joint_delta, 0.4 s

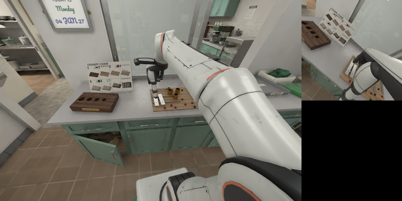R joints 1 -16 103 -17 66 -19, 542 15 1228, 0 0 -100, 100 0 0, 97, tips 21 -16 175, 22 143 178, 9 62 112, -15 57 96, -31 54 92. Torso joints 486. Base. Camera 24 138 1563, 75 -17 -64, -21 -98 0

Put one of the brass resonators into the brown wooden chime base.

R510506498510495488487t500511501i500490500m500500494r501501498l501502493
